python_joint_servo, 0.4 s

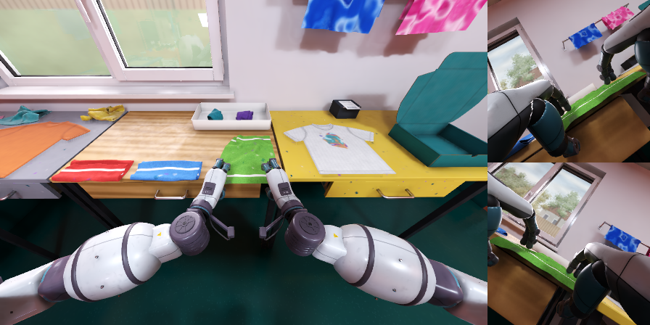R joints 66 50 -63 132 -36 -61 83, 691 -91 752, 75 13 -64, 64 11 76, 66, tips 21 14 153, 30 101 154, 6 102 154. L joints 68 48 -65 131 -35 -63 80, 691 76 752, 75 -11 -65, -64 12 -76, 66, tips 21 -14 153, 30 -101 154, 6 -101 155. Torso joints 265. Base. Head 0 42. Camera 266 0 1220, 74 0 -67, 0 -100 0
right.servo_j([1.158, 0.878, -1.103, 2.297, -0.621, -1.065, 1.444])
right.gripper.move(0.066)
right.move_thumb(0.021, 0.014, 0.153)
right.move_index(0.030, 0.101, 0.154)
right.move_middle(0.006, 0.102, 0.154)
left.servo_j([1.181, 0.841, -1.128, 2.292, -0.611, -1.102, 1.401])
left.gripper.move(0.066)
left.move_thumb(0.021, -0.014, 0.153)
left.move_index(0.030, -0.101, 0.154)
left.move_middle(0.006, -0.101, 0.155)
torso.move(0.265)
base.move(0.000, 0.000, 0.000)
head.move(0.001, 0.732)

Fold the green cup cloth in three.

right.servo_j([1.155, 0.880, -1.103, 2.301, -0.623, -1.067, 1.444])
right.gripper.move(0.059)
right.move_thumb(0.021, 0.019, 0.153)
right.move_index(0.030, 0.096, 0.154)
right.move_middle(0.006, 0.097, 0.154)
left.servo_j([1.180, 0.843, -1.128, 2.297, -0.610, -1.105, 1.400])
left.gripper.move(0.058)
left.move_thumb(0.021, -0.019, 0.153)
left.move_index(0.030, -0.096, 0.154)
left.move_middle(0.006, -0.095, 0.154)
